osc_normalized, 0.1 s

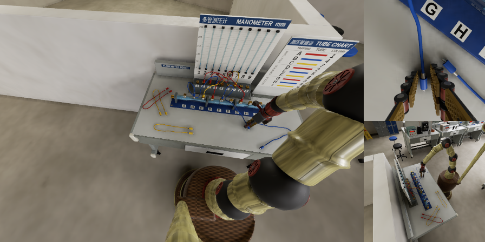R 470 -218 23, 11 7 -99, 58 -82 0, 23. Base. Camera 42 195 755, 49 5 -87, 10 -100 0

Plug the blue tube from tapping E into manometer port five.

[-0.003, 0.001, -0.002, 0.000, 0.000, 0.000, 1.00, 0.000, 0.000, 0.000]
